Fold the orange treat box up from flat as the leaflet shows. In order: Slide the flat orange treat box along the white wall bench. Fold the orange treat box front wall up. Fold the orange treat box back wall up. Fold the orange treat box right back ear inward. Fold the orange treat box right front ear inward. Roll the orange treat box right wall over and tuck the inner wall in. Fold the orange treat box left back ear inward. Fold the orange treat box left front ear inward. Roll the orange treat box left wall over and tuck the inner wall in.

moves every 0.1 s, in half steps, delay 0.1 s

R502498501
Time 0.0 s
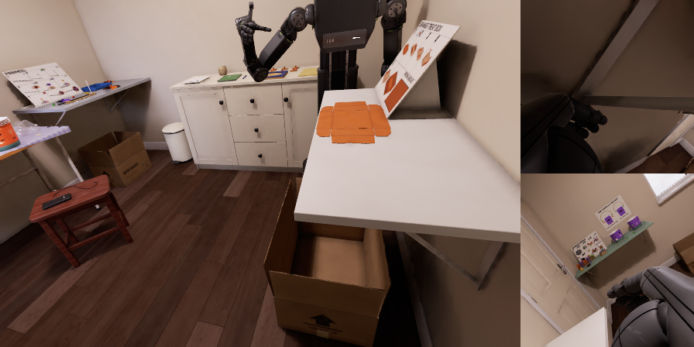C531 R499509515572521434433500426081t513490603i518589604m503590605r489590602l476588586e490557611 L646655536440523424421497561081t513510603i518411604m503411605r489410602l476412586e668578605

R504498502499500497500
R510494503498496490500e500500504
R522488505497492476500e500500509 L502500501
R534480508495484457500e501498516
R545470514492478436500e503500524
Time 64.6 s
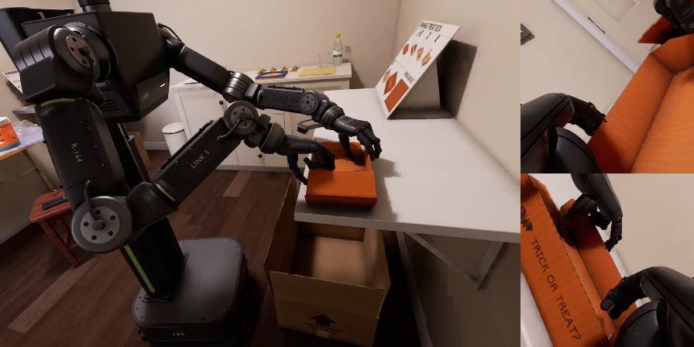C531 R520576366530593479595473517039t512517604i519570605m505569605r492534553l482533548e426567333 L554581388535586462456551574054t513495601i520428605m505428606r492466555l483467551e476550472

R502502487
R501504480t502513497
R501506480t502512497
R503510486 L497518501501500503500
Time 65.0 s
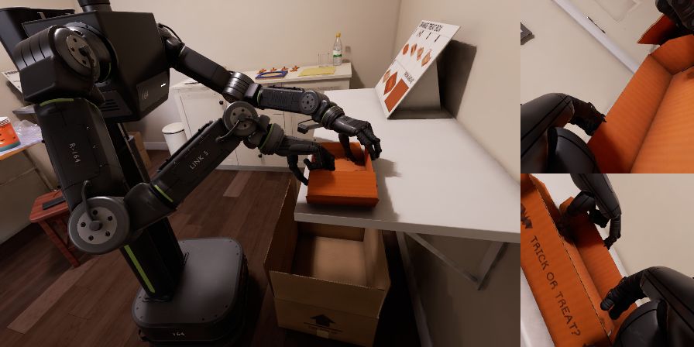C531 R520576365530593479595473517036t514520604i519570605m505568605r492534553l482533548e425567332 L554581388535586462456551574054t513494601i520427605m505428606r492466555l483467551e476550472

R503514490499500502500t500507498 L502500501504494506500i501504500
R504518493t499505499 L503480499507486513500t496515499i502497501m500493500
Rt498503499 L502462501510480516500t496520499i502490501m500487500r499501504
R501508498499500502500t498501500 L493446501511474519500t499521497i502483498m500483500
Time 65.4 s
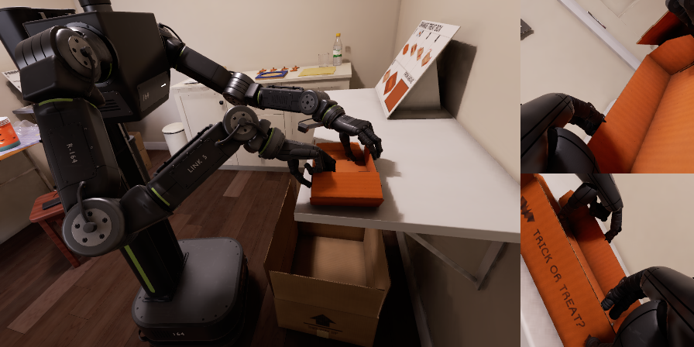C531 R520578363530593479595474517030t515526602i519570605m505568605r492534553l482533548e424566331 L555580388533587465452548574059t511499601i520427605m505427606r492467556l483467551e476549471

Rt498497501 L481440506511468523500t502508500i500486497r500501500
Rt499493502 L471444508512464526500t503498502i499493498r500500499
Rt500491502 L467454508512462530500t503494503r501500498e507486486
Rt500487501i501499500r500500501l500500501 L467466503512460530500e515474488
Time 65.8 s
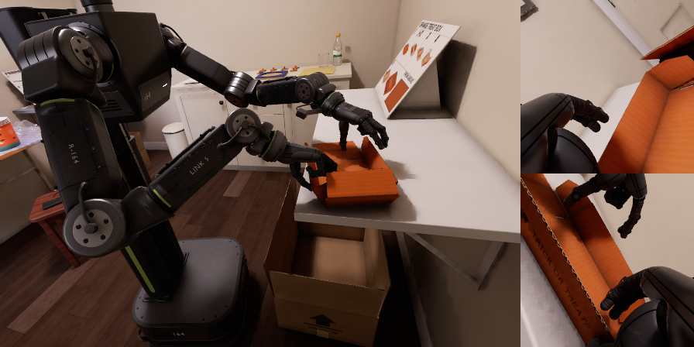C531 R520579363529593479595474517032t513525603i519570605m505568605r492534553l482533548e424566331 L553572389527593475436537568081t511515601i521410604m505411606r491467559l483467551e476549470

Rt500489501 L470478498510460530500t501498501e521464486
Rr500500502 L473488495508460529500r500500499e521462481
Rt500496500l500500501 L476494495506462528500e520462479
L475500496506462528500e516464477
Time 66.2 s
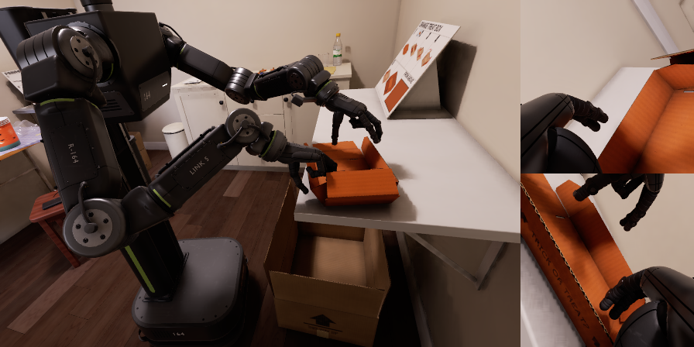C531 R520579363529593479595474517043t513513604i520569605m505568605r492534554l482533549e424566331 L548569389517597484420523556081t513511603i520410604m505410606r492467557l483467551e478545468

Rr500499501 L475504496504462527500r500499499e515464479
Rt500499500 L476504499503466524500e512470481
hold
L490500502501488507500
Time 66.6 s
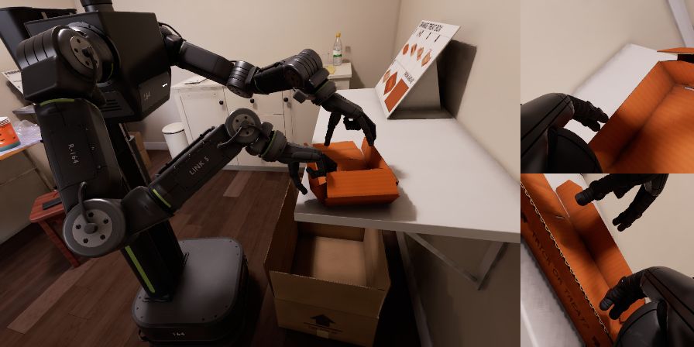C531 R520579363529593479595474517045t512510604i520569605m505568605r492534556l482533550e424566331 L544569388504599489407507536081t513511603i520410604m505410606r492467556l483467551e481539465

hold
hold
hold
hold
hold
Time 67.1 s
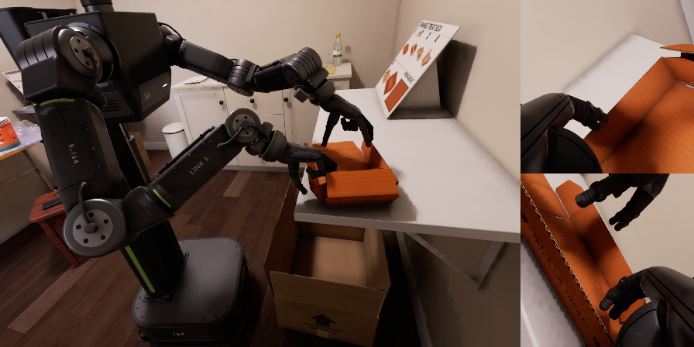C531 R520579363529593479595474517046t512510604i520569605m505568605r492533556l482533550e424566331 L543569388501599490405504531081t513511603i520410604m505410606r492466556l483467551e481538464

hold
R495496502 L498500504
R492496503
hold
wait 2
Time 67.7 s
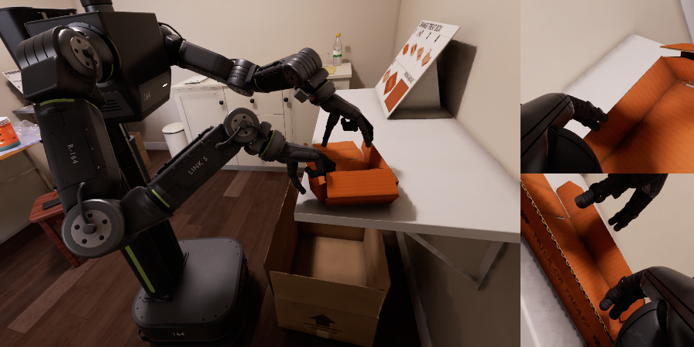C531 R519579363529593479595474517046t512510604i520569605m505568605r492533556l482533550e423566330 L543569388501599490405504531081t513511603i520410604m505410606r492466556l483467551e481539464

R499498502
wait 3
Lt500504499i499496499m500498499r499500502
Lt500511495i499488494m499491495r499497517l500501507
Lt499516490i498483489m498485490r497474537l498491528
Lt498516488i498485488m498484488r496439535l494459536
Lt498511490i499490491m499488491r496427515l491430514
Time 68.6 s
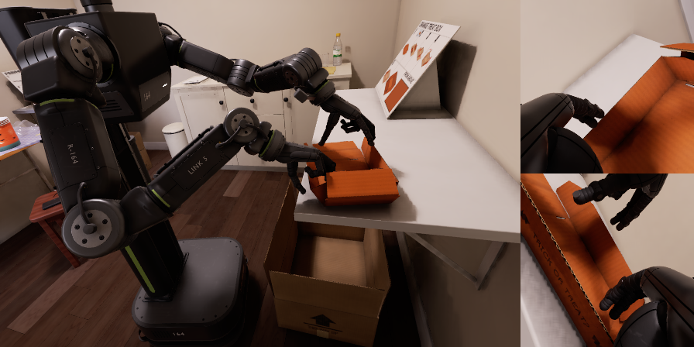C531 R519579363529593479595474517046t512510604i520569605m505568605r492533556l482533550e423566330 L543569388501599490405504531081t512520599i519400599m505403601r491464574l483469560e481539464

Lm500492494r500446496l491437495
Lm500496497l497463481
Lt502501499r502492495
R499498506501496503500 L498500504502498501500l501496495
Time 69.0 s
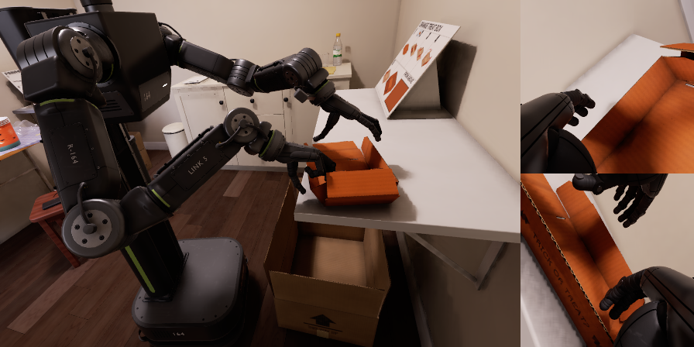C531 R519579363529593479595474517046t512510604i520569605m505568605r492533556l482533550e423566330 L543569388501599490405504531081t510531589i518391590m504390592r488392590l473399574e481539464

R505500516506484510500 L501502503505492503500e506482492
R512504526509474518500 L504506504510486503500e511470483
R514508530511468523500 L507508504512482504500
R514510530512468526500 L509510505512482504500e507468472
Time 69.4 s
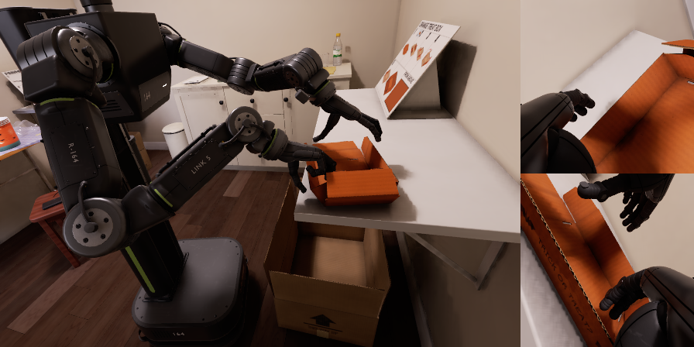C531 R520579365526595482595478523046t512510604i520569605m505568605r492533556l482533550e426565330 L543570388500600492404502528081t512531589i518390590m504389591r489389588l474395570e482537464

R513512527512470526500 L504510504511484505500e505472473
R512514522512474526500 L504510504509486505500e504474475
R510518516510478525500 L502510505507490504500e504478479
R508520511508482524500e537476494 L501510503504492504500e502482483
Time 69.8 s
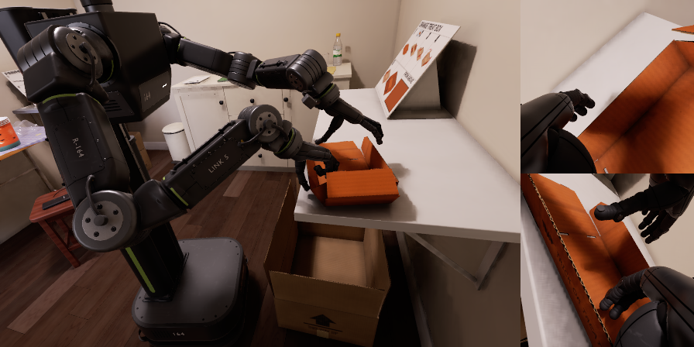C531 R522582369514599491592490537046t512510604i520569605m505568605r492533556l482533550e432562328 L544572389498600498402498519081t512531589i518390590m504389591r489389588l474395570e483532460

R506522505505484521500e532474489 L499510502503496504500e502484487
R504520502503484517500e527474487 L499510502502498505500e501486489
R502516496503482513500 L496510503e504488493
R502516496502478510500i501501501 L496510503e504490497
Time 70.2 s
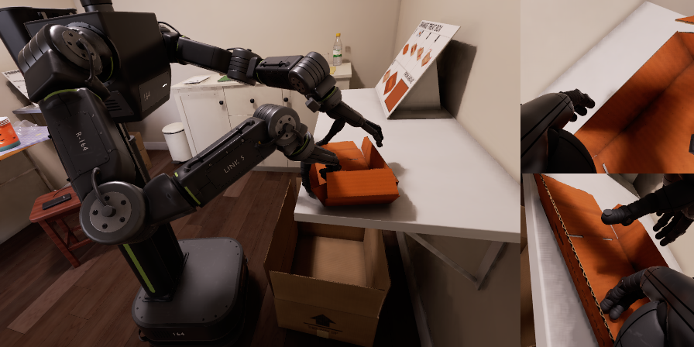C531 R524584370504600496589499546046t513510604i519568604m505568605r492533556l482533550e438558327 L545574389496600500401496516081t512531589i518390590m504389591r489389588l474395570e483530458

R503516495500472509500 L496508503e504492502
R504516493500468509500m500501501 L494504504e505492507
R504516493498462508500 L489502504e505492512
R504516493499458506500 L485500504e508490511
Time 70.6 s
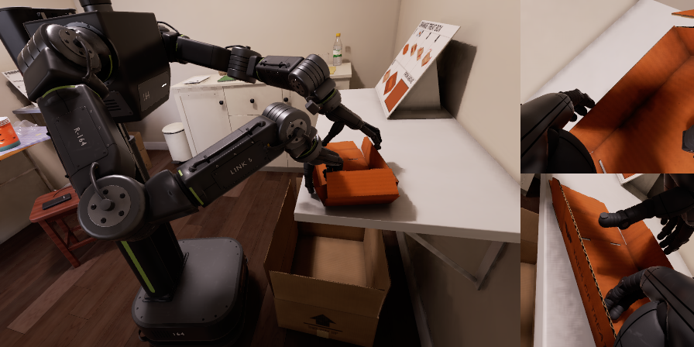C531 R524584369501600498582500558046t513510604i519568605m505568605r492533556l482533550e440555326 L544575389495600501401495516081t512531589i518390590m504389591r489389588l474395570e484528458

R506516492497454505500i502501501e529472492 L486500502
R506516492497456505500m500503501e530470493 L488500501i499500500
R503516495497468505500 L492500503500500496500e506490510
Ri502499501 L495502502498500490500i499501501e506492514
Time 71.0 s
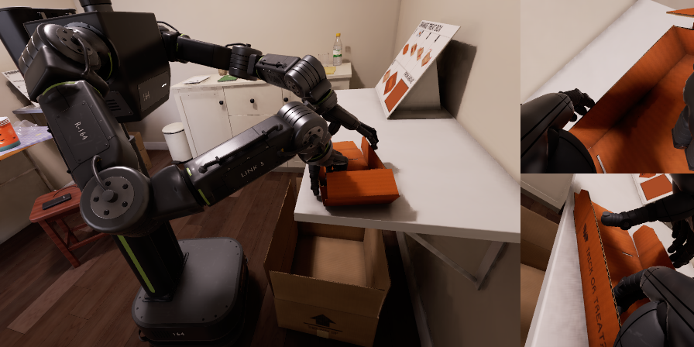C531 R526584368500600499566501575046t513510604i519570605m505567605r492533556l482533550e444551324 L542575389495600500401495516081t512531589i518389589m504389590r489389588l474395570e485527460

Rm500504502 L496504503498500490500m500501501
Rm500505502 L496506503499500493500e503494508
Ri502498501 L499510502m500502501e501496503
Rt498500500 L499510502i501500500
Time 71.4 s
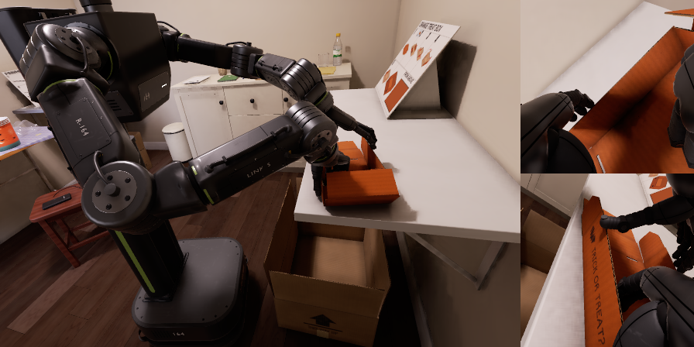C531 R526584368500600500561500579046t514510604i520570605m505567605r492533556l482533550e445550324 L541576389500600500401500515081t512531589i517390590m503389591r489389588l474395570e486526462

Rm500506501
Rt497501500 L499508502
Ri502497500 Li500502501
Rm501506501 Li500502501
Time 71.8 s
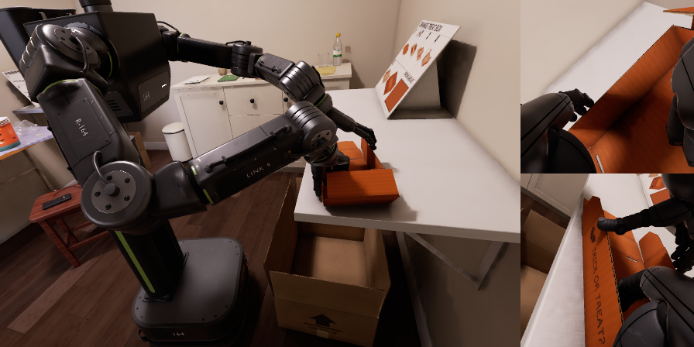C531 R526584368500600500561500579047t514510604i520570606m505568605r492533556l482533550e445550324 L541576389501600500401501516081t512532589i518389589m503389590r489389588l474395570e486526462

Ri502496500
hold
Lt501499500i500502502m500503501
Rt497501500i501495500 L499508502i500503502
R492518503 L496510503
R479518505m500506501 L483510507t500499501i500503503
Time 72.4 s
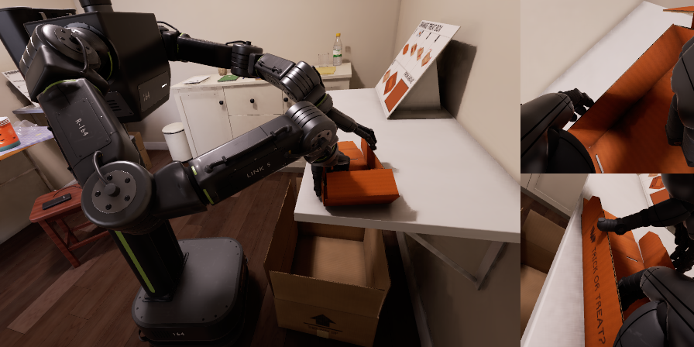C531 R526584368500600500561500579047t513510605i520570606m506568605r492533556l482533550e445550324 L541576389501600500401501516081t513532588i518389589m503389590r489389588l474395570e486526462

R467518508t497501500i501495500 L470510510t501499501m500503502
R456518511 L460508513i500504504
R453518514t499500500i501495500 L455508513t499499501i501506504m500504503
R450518515t502500500 L454508515t499499502m500505504e505496530
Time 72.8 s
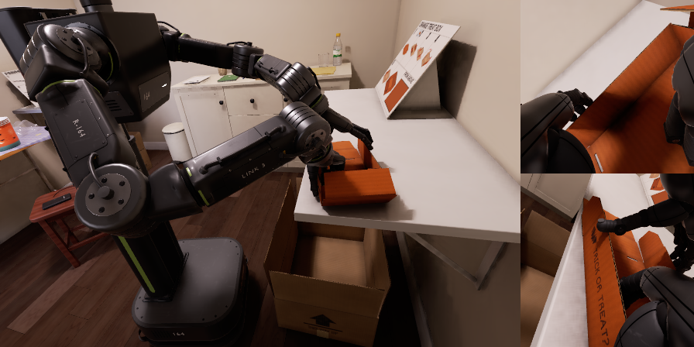C531 R523584369500600500561500579047t511510605i520569605m505571605r492533556l482533550e443550322 L539577390501600500401501515081t514532588i517387588m503387589r489389587l474395570e486527465

R453512512497498501500m501503502 L458508512t498499502i501507505e506486528
R461490503503502490500 L470508510m500506504e505484521
R470470494511506479500m502502502 L481508506i500507505
R479452489519506471500i499499500 L489508504t498499501m500506503
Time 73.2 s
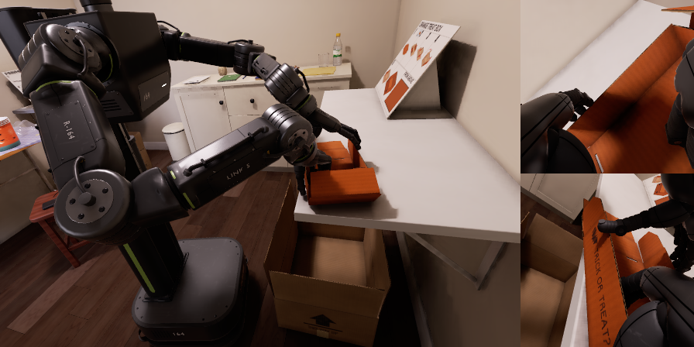C531 R517584370502600500561499579046t512510605i521567606m505572606r492533556l482533550e437550319 L533577392501600500401501515081t513531589i518388588m503388590r489389587l474395570e487525469

R484444487524504465500i499503500m500497499 Li500508505
R488446487527502464500m499496499
R490450484528500463500t500504500i499496500m499495499 Li500508505
R494450477528498463500t500505500m499494499
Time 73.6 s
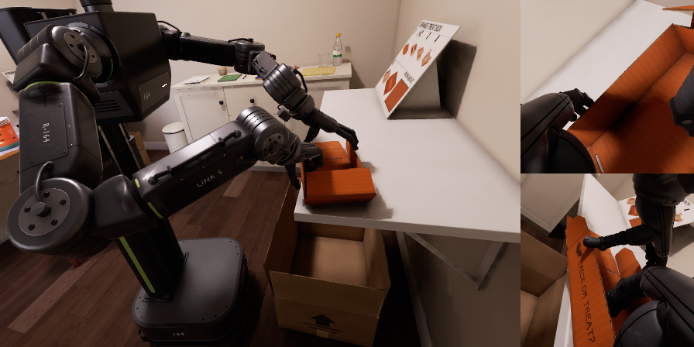C531 R514576369519598511561479576046t512510605i520567606m506571606r492533556l482533550e427548314 L532577392501600500401501515081t513531589i518389589m503389591r489389587l474395570e487524469

R498448463529494465500i500495500m500494499
R504448444528488467500t500501500i500499500m500498500 Lm500506502
R513454426529482470500t501512498i500494499m500494499r500501498l501500499 Li500508505
R527472415529474474500t500502500i500500499m500498500r500501500l501500500 Lt499499500i500508506
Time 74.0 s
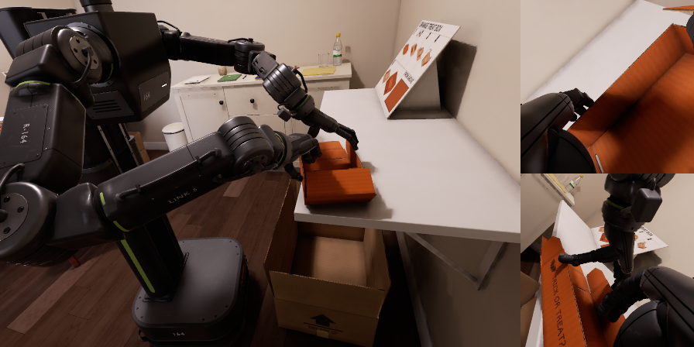C531 R515568364536589527553457573036t513515605i520562606m505564605r492533556l482533550e419547311 L532577392501600500401501515081t513531589i518389589m503389591r489389587l474395570e487524469

R538494416528468480500i500501500 Li500508506
R544518430527464482500t498496500r500500501l500500501 Lm501505502
R542534452525464486500
R537542476524466488500t497499500e591512546 L496508503500502500500i501509506m502503502
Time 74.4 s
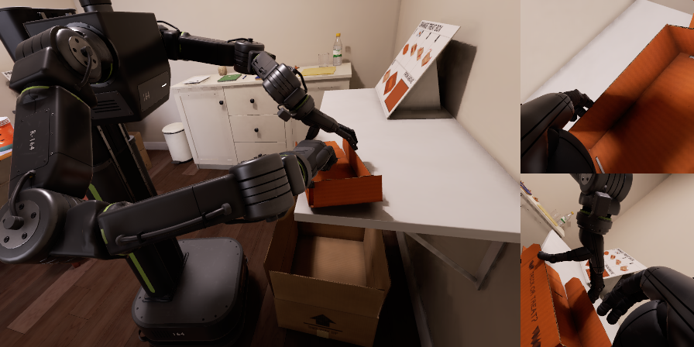C531 R520566351540580545536441572033t514516605i520562605m505562605r492534556l482533550e423552315 L532577392501600500401501515081t515532588i517389589m502391591r489389587l474395570e487524469

R530540499522468491500e587498537 Lt495498502i502509506
R521530524517474493500e567492527
R517518538512480495500t496502500e549492518 Li504510506m503502502
R511508532 Lt493498502
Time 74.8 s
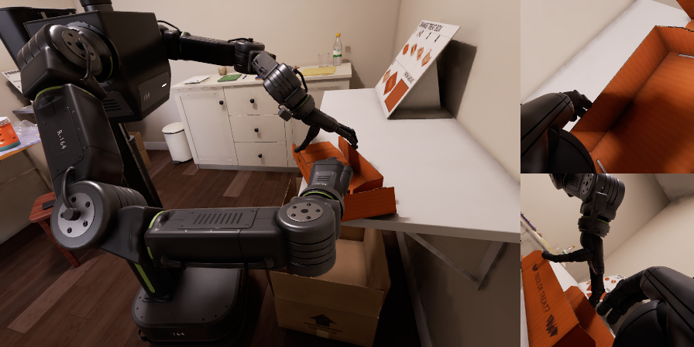C531 R524572349535570562520430569035t515514605i520562605m505562605r492534556l482533550e436553321 L532577393501600500401501514081t516532588i515389589m502391591r489389587l474395570e487524470

Rt495503500 Lm504502501
Lt492497502i506511507
Rt495503499
R502502505 Lt493498502
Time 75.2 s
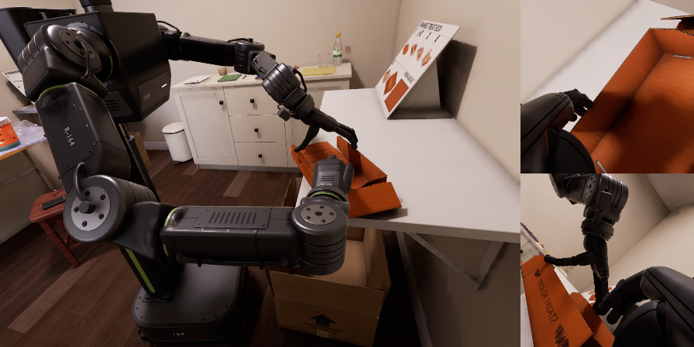C531 R525573353533568565516428568035t514515605i520562605m505562605r492534556l482533550e439553322 L532576393501600499401501514081t514532588i516390589m502389591r489389587l474395570e487524470

L497512501
R498500504t496502499 Li504508506m503505502
R483486498e481486479 Lt495498502
R466470492497502501500t497502500e459478461
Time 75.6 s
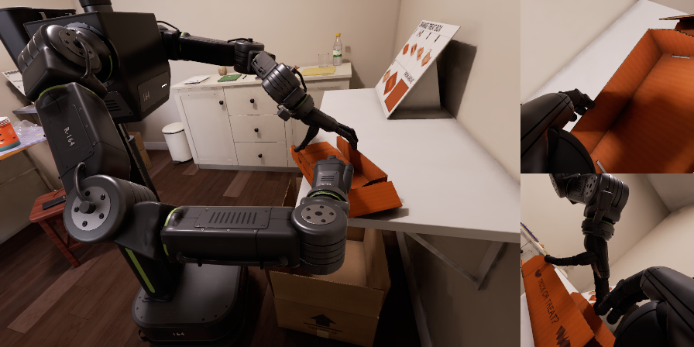C531 R525573353533568565516428568033t512517604i520562605m505562605r492534556l482533550e439553322 L532576393501600500401501514081t512531589i518391590m503388590r489389587l474395570e487524469

R461466480e453474456 Lt496498501i504507505
R466468469496504503500t502499501 Lt497498501m502505503
R481476448497506501500t503499500 L497512501501510503500
R496484428497508501500 L497512501501520503500t498498501m501506503
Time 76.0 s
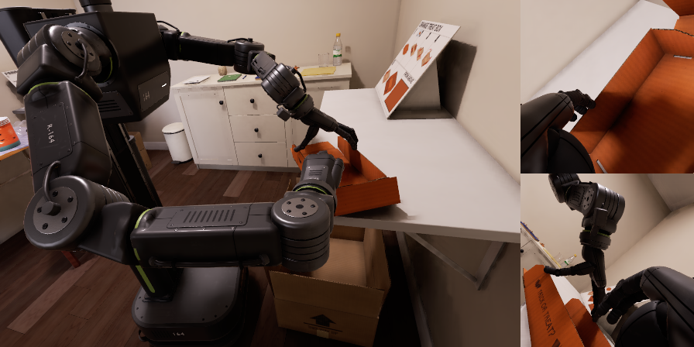C531 R521568350534569564517429568032t510518604i520562605m505562605r492534556l482533550e432549316 L532576392502600499401502514081t511531589i518391591m505388590r489389587l474395570e487524470

R510500431495506502500t502499500 L498512504501526503500i502506504
R520514447 L496512503501530503500t499498502
R527526473e543490513 L497512501501530503500t499498502m500506503
R529530492497498501500e546490516 L498512504501528503500i501505503
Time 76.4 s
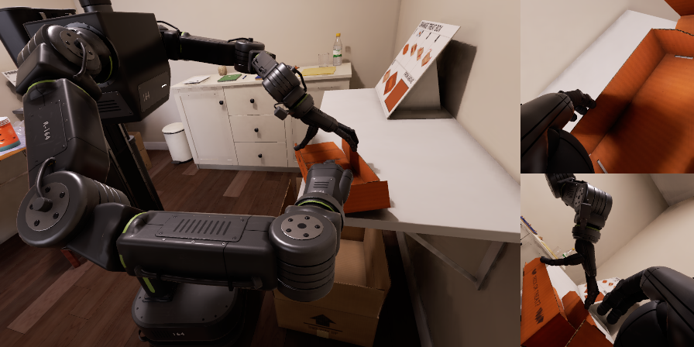C531 R522568339535571561520431569033t513517604i520562605m505562605r492534556l482533550e433547315 L531576392502600499404502526081t511531588i519391591m505389590r489389587l474395570e488524472

R530534511497496501500e550492521 L498512504501522503500t499498502
R529532522497494501500e550496525 Li501504503
R521524520498494499500e537496521 Li502504503
Lm500505504
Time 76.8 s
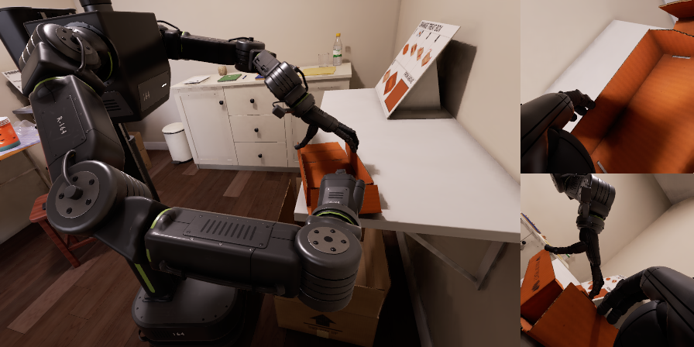C531 R526573340534572561519431570033t513516604i520563605m505562605r492534556l482533550e440545318 L532576392502600499407502536081t513531589i518391591m504389590r489389587l474395570e488524474

Ri500499500 Li502504502
Li502503502
R501500503
Li503503502
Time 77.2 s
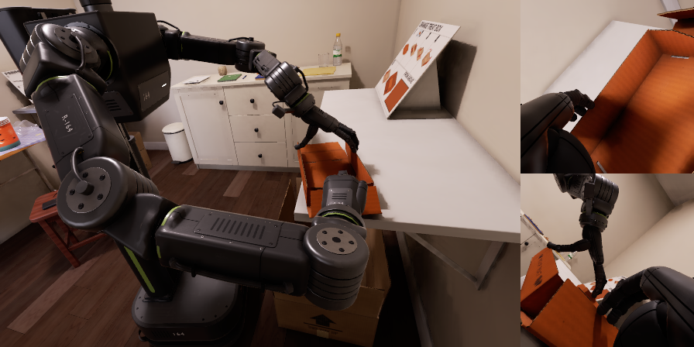C531 R527575341533572561517431571033t513516604i520563606m505562605r492534556l482533550e443545319 L532576392502600499407502536081t513531589i517391590m503388591r489389587l474395570e488524474

R501502503
R497516496497502501500 Lt497497503i503503502m502507503
R495530493
R493534501497504501500 Li503502502
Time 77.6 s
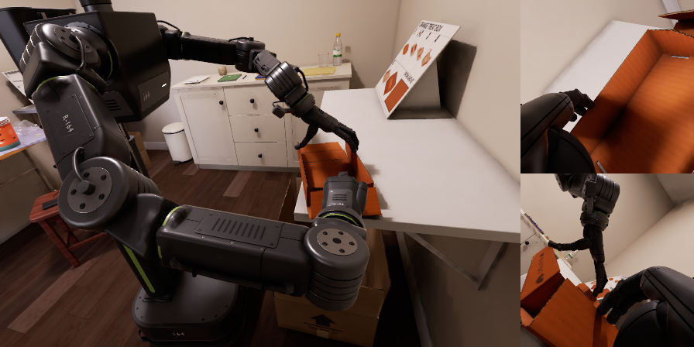C531 R527576341533572561517432571033t513516604i520563606m505562605r492534556l482533550e443545319 L532576392502600499407502536081t513531589i517391590m503389591r489389587l474395570e488524474

R495528513500502500500i500499499
R498514526i500498499
R501500534502498501500
R502488537502496501500 Li503502502
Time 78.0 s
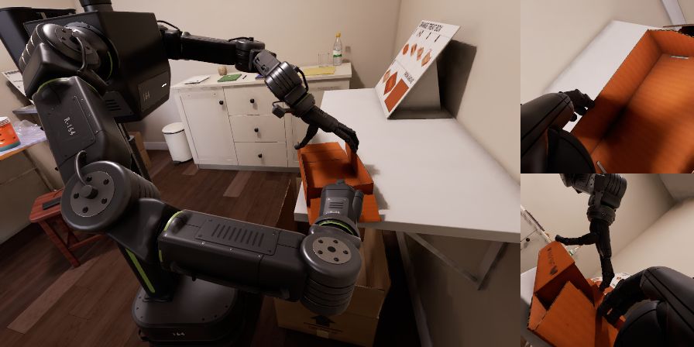C531 R527579342534572560518432571035t511514604i520561605m505562605r492534556l482533550e442547320 L531576392502600499407502536081t513531589i518391590m503389590r489389587l474395570e488524474

R504482540502494501500t502506500m500498500 Lm502508503
R504474540500494500500t503515498i500497500m500495499r500500498l500500498 Lt500498502i501501501m502507504
R505470538501494498500t503527495i499492499m500491497 Lt501498502
R504474540501494498500t504539489i499487497m499487495r500500497 Lt502498502m504507505
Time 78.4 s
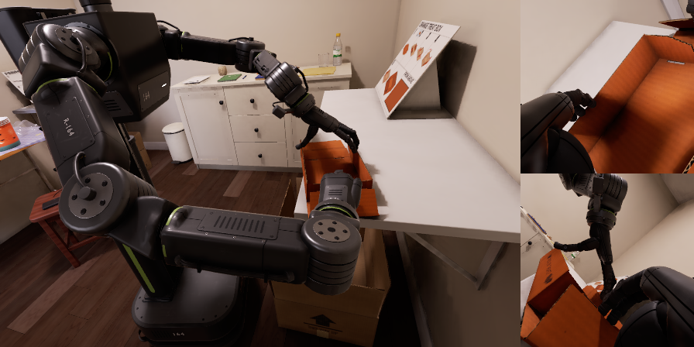C531 R527577347532573561517432572038t511509605i520560605m505560605r492534555l482533549e442547320 L532576393503600499407503537081t509530590i520391591m501389589r489389587l474395570e488524475

R504482540503494499500t504537489i499489497l501500498e508498502 Lt503499501i498499499
R504490540502494501500t503527493i499495499m500492498r500500498e509498505 Lt503499500
R503498538500494500500t501506499i500497500m500499501r500500498l501501498 Lt503500500i498498498m506510506
R503504530t500498502i500499501m500502503r500500498l500500498 Lt503500500m507510506
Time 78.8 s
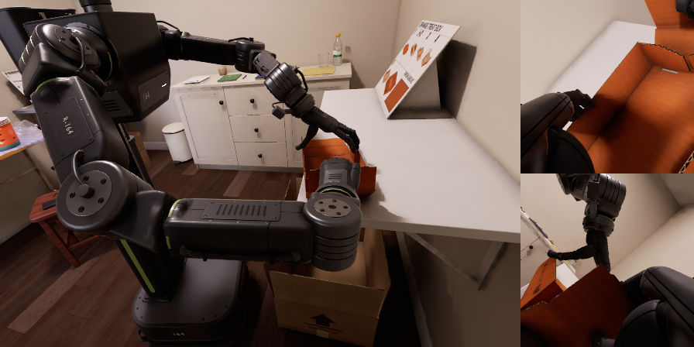C531 R528573352531573562515432572007t513532600i519554603m505549601r492534552l483533547e442546319 L532577393503600499407503536081t511530589i518391591m500387589r489389587l474395570e488524475

Rt500495503i500499501m500503502r500500498 Lm507511506
R501512516i500499501m500504502r500500498l500500498 Lm508512507
Rt500492503i500499500m501504501 Lm508512507
Rt500491503i500499500r499501499l500501499 Lm509513507
